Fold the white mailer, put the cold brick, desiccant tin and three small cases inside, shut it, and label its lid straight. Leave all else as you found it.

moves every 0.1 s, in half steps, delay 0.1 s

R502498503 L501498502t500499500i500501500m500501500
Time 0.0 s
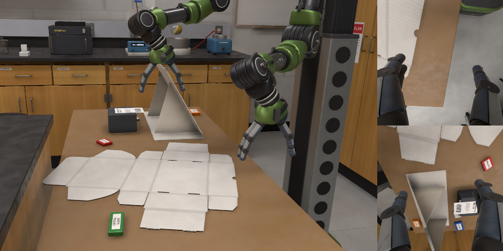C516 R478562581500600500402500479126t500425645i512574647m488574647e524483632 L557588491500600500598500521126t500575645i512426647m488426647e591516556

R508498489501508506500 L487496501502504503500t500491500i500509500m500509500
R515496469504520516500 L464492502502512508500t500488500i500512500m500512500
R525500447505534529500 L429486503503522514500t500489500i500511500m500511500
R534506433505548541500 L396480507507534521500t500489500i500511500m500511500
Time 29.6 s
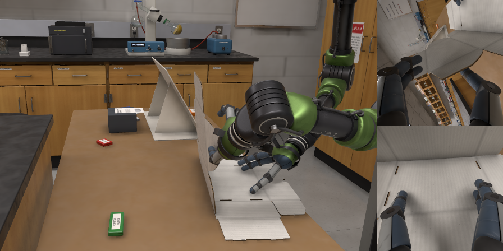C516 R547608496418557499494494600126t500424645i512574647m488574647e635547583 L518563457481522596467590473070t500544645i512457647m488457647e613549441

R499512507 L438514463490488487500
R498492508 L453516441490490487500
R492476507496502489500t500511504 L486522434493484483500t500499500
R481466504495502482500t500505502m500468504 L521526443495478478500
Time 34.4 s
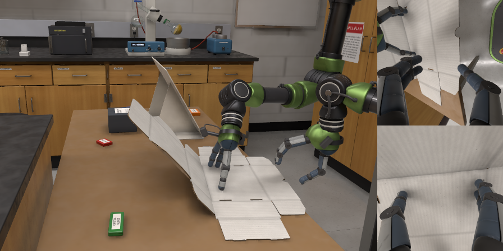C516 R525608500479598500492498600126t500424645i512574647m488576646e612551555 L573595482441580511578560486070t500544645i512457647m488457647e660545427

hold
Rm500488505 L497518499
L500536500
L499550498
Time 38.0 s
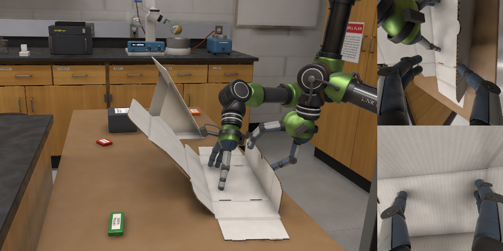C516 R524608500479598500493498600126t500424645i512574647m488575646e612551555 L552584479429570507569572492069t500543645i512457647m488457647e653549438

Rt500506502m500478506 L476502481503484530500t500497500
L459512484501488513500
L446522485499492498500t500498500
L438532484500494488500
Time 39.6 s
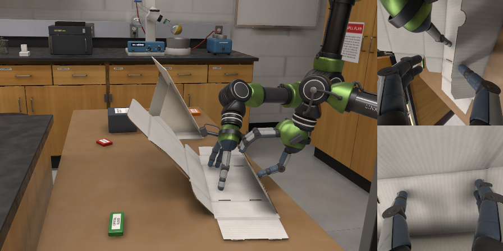C516 R524608500478598500493498600126t500424646i512574647m488575646e612551555 L546586475419559501559581499071t500546646i512457647m488457647e655548437

L566506507
L554518486499508498500t500499500
Rm500474507 L539526462499516489500
Rm500473507 L522530433497524479500t500498500
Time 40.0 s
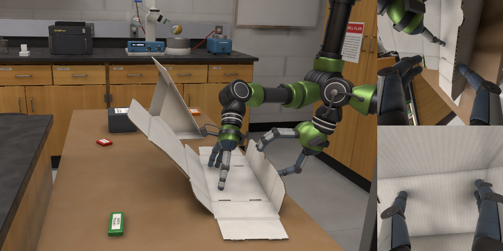C516 R524608500478598500493498600126t500425645i512574647m488576646e612551555 L557587475417556504556583497072t500546646i512457647m488457647e664543427

L510528415496530472500
L502526414496532472500
Rm500472507 L498522426496528477500t500499500
Rt500509503 L498516451498518485500
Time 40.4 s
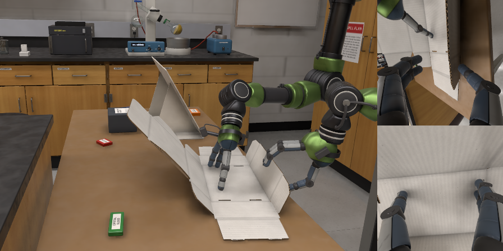C516 R524608500478598500493498600126t500424645i512574647m488576646e612551555 L559592462427567515565574486071t500545646i512457647m488457647e673542439

L497508474500510491500
Rm500472507
hold
Rm500471508
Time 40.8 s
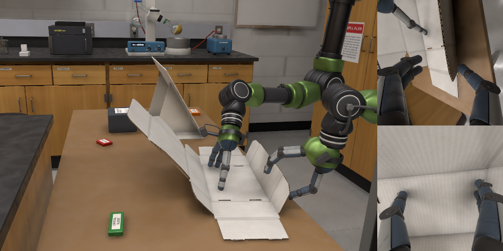C516 R524608500478598500493498600126t500424645i512574647m488575646e612551555 L560593458432570520568571481070t500545646i512457647m488457647e671543447

Rt500510504
Rm500470508 L488500500498502501500
Rm500470507 L471498498498506501500
L455492498500518504500
Rm500470507 L446488502506538510500
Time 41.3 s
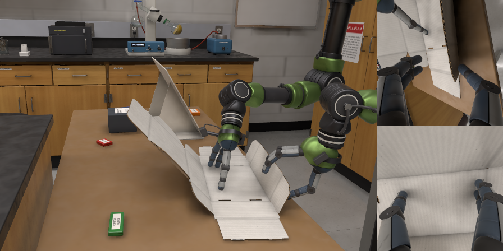C516 R524608500478598501493498600126t500424645i512574647m488575646e612551555 L558593458432570521567571479070t500545646i512457647m488457647e670543447

L444488511509558516500
Rm500470507 L444492522511570519500
Rt500511505m500469507 L448500534513574520500
L455506546515576519500t500498500
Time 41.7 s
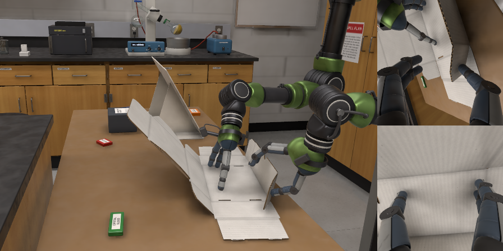C516 R524608500478598501493498600126t500424645i512574647m488575646e612551555 L549591460437563545552578464071t500545646i512457647m488457647e662547452

L467510555518576515500
L481514561519578514500
Rt500511504 L498514563520576512500
L515514560522576511500
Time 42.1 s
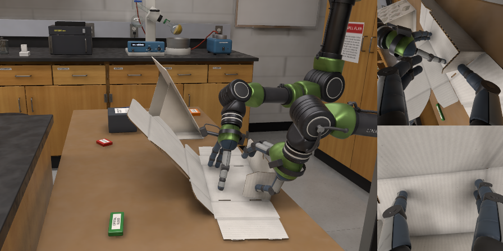C516 R524608500478598500493498600126t500424646i512574647m488575646e612551555 L545592470458552574526586455070t500544646i512457647m488457647e650550452

Rt500512504m500468507 L526514554520570507500
L533516543518558504500
Rm500468506 L531514531513542502500t500499499
Rt500512504 L520510519
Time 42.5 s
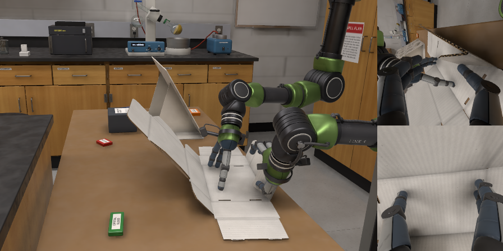C516 R524608500479598500493498600126t500424645i512574647m488575646e612551555 L550594479487541590506591459069t500544646i512457647m488457647e641551450

Rm500467506 L502502503502504499500
L482494487495482498500t500501500
L470488471489462497500
Rm500466507 L466486455484442495500
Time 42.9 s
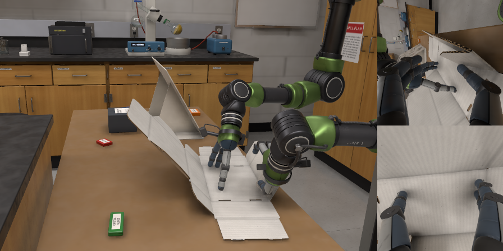C516 R524608500479598500493498600126t500424645i512574647m488575646e612551555 L551594479488541590505591459069t500543645i512457647m488457647e640551450

Rt500513504 L471484443480428493500
L485484435478420489500
L500484434480420488500t500501501
Rm500465508 L512488436482426487500
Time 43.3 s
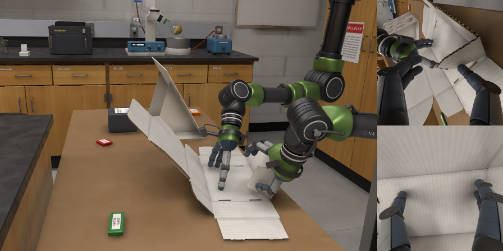C516 R524608500479598500493498600126t500424645i512574647m488575646e612551555 L546591470457552574527585455069t500544645i512457647m488457647e648550451

L506494437491452496500
Rt500514505 L477502435504494511500
Rm500464508 L445510430510534526500
L417516429509558536500
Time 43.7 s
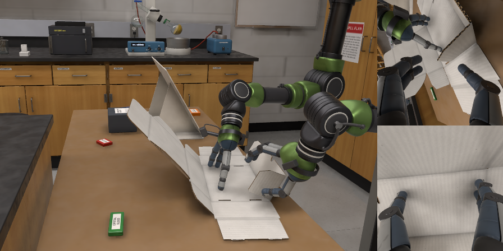C516 R524608500478598501493498600126t500424645i512574647m488575646e612551555 L546590459442554561536584459070t500545646i512457647m488457647e655548454

L407518433501568543500
L407516444496570546500
Rt500514506m500463508 L413516455490570547500
L419516461488570548500
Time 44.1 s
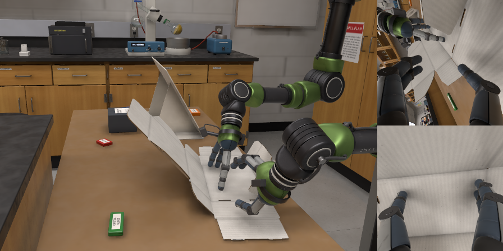C516 R524608500479598501493498600126t500424645i512574647m488575646e612551555 L532593449459541582498589455070t500545646i512457647m488457647e635551450

L419518465491568549500
L414522468495566549500
Rt500515505m500463507 L421524489500556541500
L439522530499536528500
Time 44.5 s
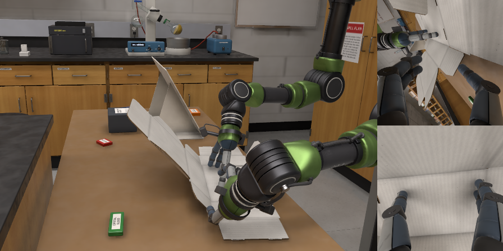C516 R524608500479598500493498600126t500424646i512574647m488575646e612551555 L519596444482535592457581460070t500545646i512457647m488457647e614549440

Rm500462507 L470510560500516512500
L507486565
L536466556500498496500
L558456550501496490500
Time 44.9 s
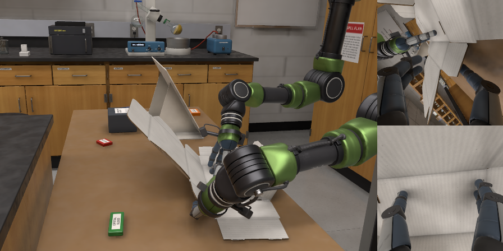C516 R524608500479598500493498600126t500425646i512574647m488575646e612551555 L515596452490534593446577466070t500545646i512457647m488457647e607547438

Rm500461507 L562462557502496487500
L557476574503496485500t500498500
L536492590503496485500t500497499
L508510596503496485500
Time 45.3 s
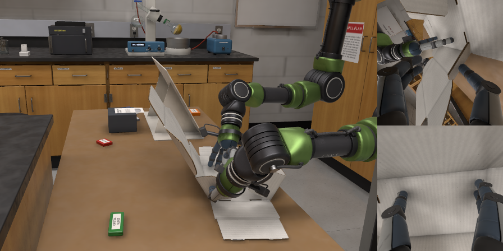C516 R524608500479598500493498600126t500425646i512574647m488575646e612551555 L524590462490535593452581465071t500545646i512457647m488457647e618550443

Rm500460507 L482522590503496485500
Rt500515504 L465530572502496487500
L464528550
Rm500460506 L476522527
